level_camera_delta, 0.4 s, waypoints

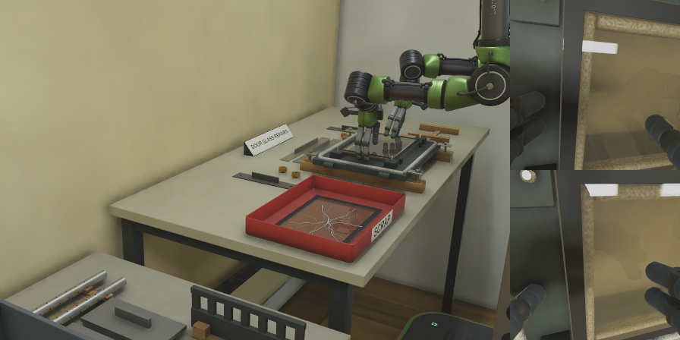R 471 497 1875, -26 96 -14, -41 -24 -88, 83, tips 0 -51 146, 12 49 147, -12 49 147. L 354 494 1684, 13 97 20, 49 -24 84, 83, tips 0 51 145, 12 -49 147, -12 -49 147. Base. Camera 578, 1 32 95, 100 -2 0

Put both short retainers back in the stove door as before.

R494462524500500499477t500511500i500488500m500488500 L476465494498500502476t500487500i500513500m500511499 B500500500
